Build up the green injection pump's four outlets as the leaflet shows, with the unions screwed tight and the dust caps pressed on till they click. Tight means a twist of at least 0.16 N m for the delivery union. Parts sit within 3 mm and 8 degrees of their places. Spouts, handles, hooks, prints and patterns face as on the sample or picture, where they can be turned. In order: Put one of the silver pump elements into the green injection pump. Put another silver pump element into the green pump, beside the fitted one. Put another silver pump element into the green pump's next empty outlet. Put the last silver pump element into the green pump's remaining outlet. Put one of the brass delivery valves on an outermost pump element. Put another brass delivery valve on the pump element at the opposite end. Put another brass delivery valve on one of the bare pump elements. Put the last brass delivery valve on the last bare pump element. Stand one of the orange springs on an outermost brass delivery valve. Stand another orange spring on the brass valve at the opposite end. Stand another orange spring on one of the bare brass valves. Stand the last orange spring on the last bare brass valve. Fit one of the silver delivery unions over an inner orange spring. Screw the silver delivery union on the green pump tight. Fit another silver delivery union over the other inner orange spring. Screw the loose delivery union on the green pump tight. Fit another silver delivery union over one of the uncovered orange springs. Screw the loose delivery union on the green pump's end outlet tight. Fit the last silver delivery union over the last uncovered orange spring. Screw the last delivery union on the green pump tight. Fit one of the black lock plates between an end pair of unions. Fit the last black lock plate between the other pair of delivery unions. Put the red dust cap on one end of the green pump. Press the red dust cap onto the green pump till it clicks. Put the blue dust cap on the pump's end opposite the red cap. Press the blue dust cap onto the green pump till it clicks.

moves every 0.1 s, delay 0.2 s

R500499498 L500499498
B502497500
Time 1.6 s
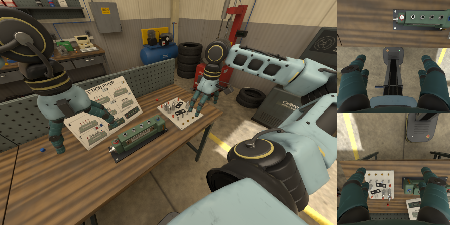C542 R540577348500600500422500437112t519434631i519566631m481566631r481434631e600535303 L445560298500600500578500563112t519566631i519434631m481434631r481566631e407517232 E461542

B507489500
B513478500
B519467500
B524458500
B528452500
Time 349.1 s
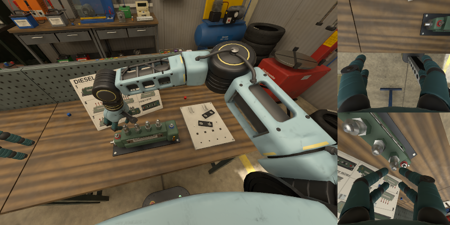C551 R448600316477597507469500405021t518482631i519518631m481518631r481482631e537537312 L390570272500600500597500522112t519566631i519434631m481434631r481566631e376550205 E487552

R504499491500426501500e491520500
R505500491500426501500e484518497
R507501492500428501500t500505500i500495500m500495500r500505500e482514495
R507505493500438501500e481511493
R507507496500452501500t500505500m500495500 Le500501502
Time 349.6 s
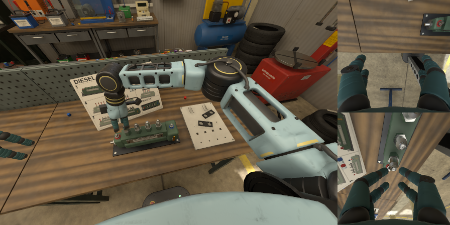C551 R449601312482597483568500426020t518482631i519518631m481518631r481482631e534545312 L390571272500600500597500522112t519566631i519434631m481434631r481566631e376550205 E487552

R505506497500470500500t500505500i500495500m500495500r500505500
Rt501500500i500498500m500498500r500502500
Rt500506497i500491496m500490496r500509496
Rt500515493i500478489m500479489r500521489
Rt500522488i500469480m500470480r500530480
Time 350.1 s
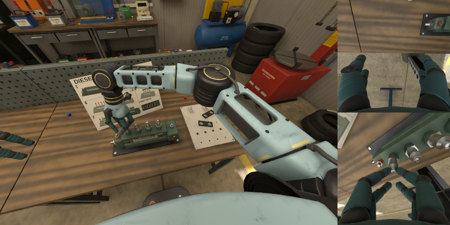C551 R451602310493597476596499472010t519487631i519513631m481511631r481488631e531546311 L390570272500600500597500522112t519566631i519434631m481434631r481566631e377549205 E487552

Rt500522488r500526483
Rt500522488i500469480m500474482r500526483
hold
hold
R500499500500511500500
R499499501500524500500
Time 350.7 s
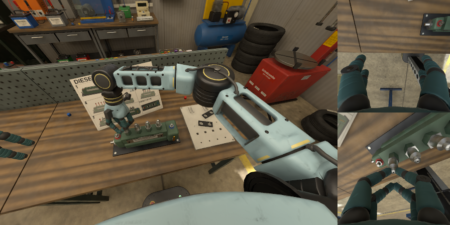C551 R451602310494597476596499472005t518489630i519510630m481505628r481495628e530546311 L390570272500600500597500522112t519566631i519434631m481434631r481566631e377549205 E487552

R497499502501543500500
R496499504501558500500
R496499506501568500500e517489505
R497499507500573501500e513486504
R499499508500574501500e509480501
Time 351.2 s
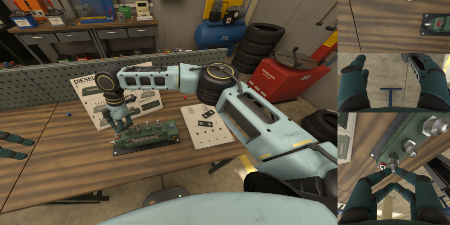C551 R449602312483597483571500430005t518489630i519510630m481505628r481495628e535545313 L390570272500600500597500522112t519566631i519434631m481434631r481566631e376549205 E487552

R500499509500574501500
R502499509500574500500
R504499508500574500500e490480493
R506499508500574500500e485481491
R508499507500574500500e481483489
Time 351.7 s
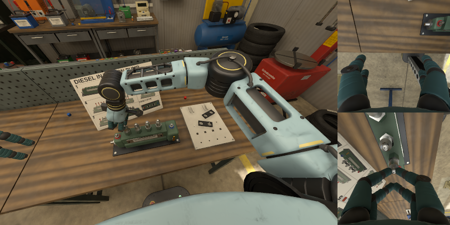C551 R448603316477597506474500404005t518489630i519511630m481505628r481495628e537537312 L390570272500600500597500522112t519566631i519434631m481434631r481566631e376549206 E487552

R509499505500574500500e478488488
R510499504501575500500e477492487
R511499502501575500500e475494486
R511499500501574500500e475498486
R511499498501574500500e474501486
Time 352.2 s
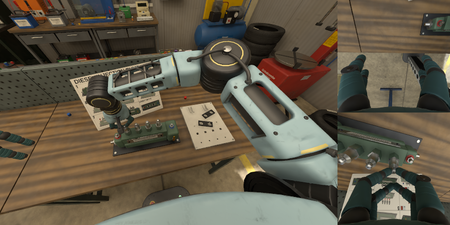C551 R451602319494597523403500476005t518489630i519511630m481505628r481495628e528532308 L390570272500600500597500522112t519566631i519434631m481434631r481566631e377549206 E487552

R511499496501574500500e478505488
R510499494500574500500e479507489
R508499493500574500500e482509490
R507499492500574500500e484510492
R505499491500574500500e488509494
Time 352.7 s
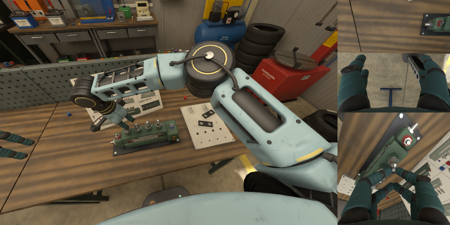C551 R455602318518597517432500573005t518489630i519510630m481505628r481495628e520533303 L390570272500600500597500522112t519566631i519434631m481434631r481566631e377549206 E487552

R503499490500574500500
R501499491500574500500
R499499491500574500500
R498499492500574500500e508503506
R496499493500574500500e511498507
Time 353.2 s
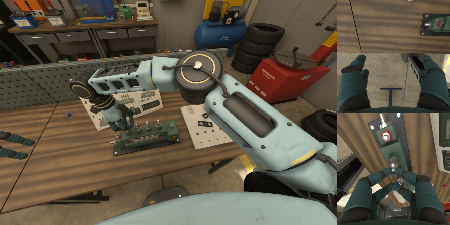C551 R456603313524597493531500595005t518489630i519510630m481505628r481495628e518537302 L390570272500600500597500522112t519566631i519434631m481434631r481566631e377549206 E487552

R495499494499573500500t500516492i500475486m500480488r500520488e515493508
R495499496499562500500t500506498i500491497m500493497r500507497e515493507
R497499497499548501500t500499500i500501500m500501500r500499500e513496508
R498499498500530501500t500497500i500503500m500503500r500497500
R500499498500514501500t500496500i500505500m500504500r500496500
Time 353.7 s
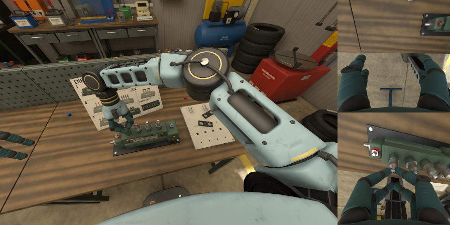C551 R453603311507597476596499527007t518488630i519511630m481506629r481494628e523535305 L390570272500600500597500522112t519566631i519434631m481434631r481566631e377549205 E487552

R502497499500497500500
R503495499500482500500
R505493500500462500500i500502500m500506501r500495501
R507493502500446500500t500499501i500502501m500507502r500493502e483504490
R508495503500435500500i500502501m500507502r500493502e482502488
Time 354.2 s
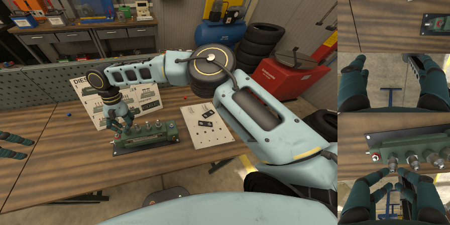C551 R453602311506597476598500521016t518483631i519516630m481510629r481490629e523535305 L390570272500600500597500522112t519566631i519434631m481434631r481566631e376549205 E487552

R508498505500429500500t500499500e484502489
R507499506500427500500i500501500m500503501r500497501e487501491
R506499507500426500500t500499500i500501500e492499494
R504499508500426500500e496495496
R502499508500426500500m500501500r500499500
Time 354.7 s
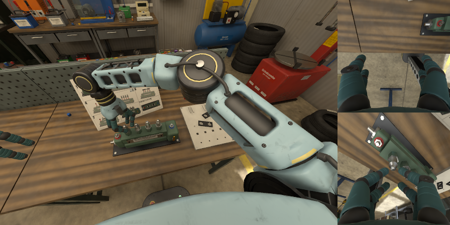C551 R456600313522597490540500592019t518482631i519518631m481517631r481483631e518535302 L390571272500600500597500522112t519566631i519434631m481434631r481566631e377549205 E487552

R500499507500426500500
R498500507500426500500e509493505
R496500506500427500500e512492506
R495501505500431500500t500505500i500495500m500495500r500504500
R496504503500443500500
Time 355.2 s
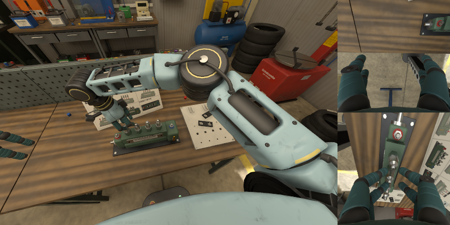C551 R455600317519597515439500580020t518482631i519518631m481518631r481482631e521532303 L390570272500600500597500522112t519566631i519434631m481434631r481566631e376549205 E487552

R497506501500458500500t500506500i500495500r500504500
R499506500500475500500t500505500i500495500m500495500r500504500
R500503500500488500500i500496500m500495500r500504500
Rt500501500i500499500r500504500
Rt500505498i500492497m500494498r500506498
